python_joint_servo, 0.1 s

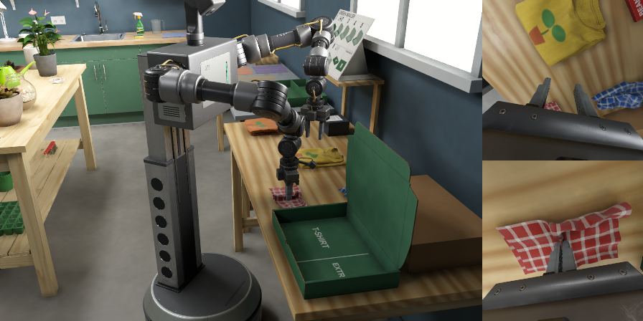R joints 90 -2 -127 95 -53 -4 -29, 443 -34 834, 0 0 -100, 58 -81 0, 3. L joints 108 34 -121 123 -64 2 81, 442 242 981, 0 0 -100, 100 -7 0, 45. Torso joints 795. Base. Camera 987 -1443 1658, -43 81 -41, 89 46 -2
right.servo_j([1.565, -0.038, -2.214, 1.665, -0.931, -0.062, -0.510])
right.gripper.move(0.003)
left.servo_j([1.882, 0.588, -2.116, 2.140, -1.123, 0.027, 1.413])
left.gripper.move(0.045)
torso.move(0.795)
base.move(0.000, 0.000, 0.000)

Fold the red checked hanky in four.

right.servo_j([1.563, -0.039, -2.215, 1.662, -0.930, -0.062, -0.511])
right.gripper.move(0.007)
left.servo_j([1.882, 0.588, -2.116, 2.139, -1.123, 0.028, 1.412])
